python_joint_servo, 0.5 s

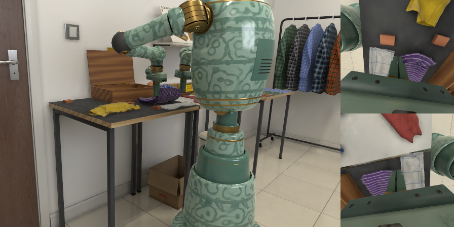R joints 96 36 -120 116 -129 74 155, 399 -154 880, 7 0 -100, -100 0 -7, 2. L joints 74 29 -94 110 92 -93 21, 403 72 878, 7 -8 -99, 100 0 7, 2. Torso joints 358. Base. Camera -597 1108 1094, 64 -74 -22, -75 -66 4
right.servo_j([1.676, 0.624, -2.089, 2.020, -2.253, 1.296, 2.698])
right.gripper.move(0.002)
left.servo_j([1.296, 0.506, -1.634, 1.913, 1.597, -1.631, 0.366])
left.gripper.move(0.002)
torso.move(0.358)
base.move(0.000, 0.000, 0.000)

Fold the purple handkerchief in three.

right.servo_j([1.653, 0.630, -2.092, 2.062, -2.277, 1.316, 2.729])
right.gripper.move(0.003)
left.servo_j([1.281, 0.513, -1.653, 1.954, 1.596, -1.636, 0.405])
left.gripper.move(0.003)
